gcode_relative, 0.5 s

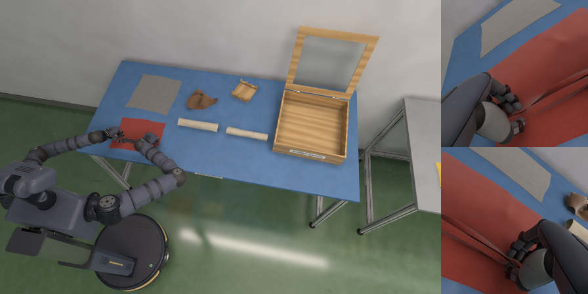R 570 -165 864, 2 11 -99, 100 -4 2, 9, tips 16 33 122, 21 56 124, 4 60 123, -12 56 121, -28 58 109. L 580 27 864, 2 -11 -99, -100 4 -2, 12, tips 16 -32 123, 21 -57 124, 4 -61 124, -13 -56 122, -28 -59 110. Base. Camera -156 -778 2341, 46 10 -88, 16 -99 -4

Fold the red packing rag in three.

T1 G91 G1 X0.3 Y0.4 Z-1.6 A0.0 B0.0 C0.0 S4.1
T1 M100 (thumb) 0.2 0.4 0.5
T1 M100 (index) 0.1 -2.6 -0.1
T1 M100 (middle) 0.2 -2.2 0.6
T1 M100 (ring) 0.0 -3.9 -0.2
T1 M100 (little) 0.0 -3.8 0.0
T2 G91 G1 X-0.9 Y-0.1 Z-2.0 A0.0 B0.0 C0.0 S0.0
T2 M100 (thumb) 0.5 -1.0 0.3
T2 M100 (index) 0.1 3.0 -0.7
T2 M100 (middle) 0.0 2.2 0.0
T2 M100 (ring) 0.0 3.4 -0.1
T2 M100 (little) 0.0 2.0 0.0
